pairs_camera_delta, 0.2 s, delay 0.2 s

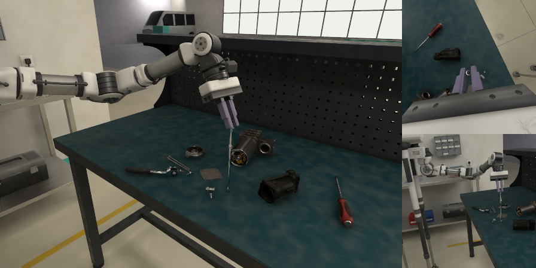R 84 -29 706, 31 95 0, -77 25 -58, 12. Camera 478, 1 -92 -40

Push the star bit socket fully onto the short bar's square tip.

position x=+0 y=-2 z=+0 rotation rx=-1.0 ry=+0.0 rz=+0.0 grip=-11
